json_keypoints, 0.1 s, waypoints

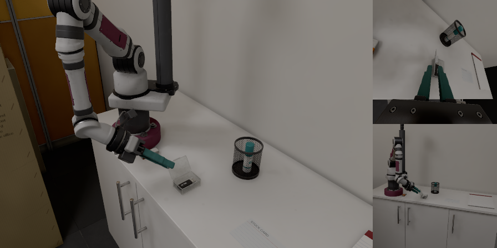R 200 156 61, -22 78 -59, 58 59 56, 15. Camera 841 306 588, -85 -13 -52, -15 99 0
{"arm": {"points": [226.4, 62.4, 132.0, 189.8, 145.4, 51.6, 210.0, 166.0, 71.2]}}

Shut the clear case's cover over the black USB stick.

{"arm": {"points": [226.4, 64.4, 132.5, 189.0, 146.7, 51.8, 209.2, 167.5, 71.1]}}
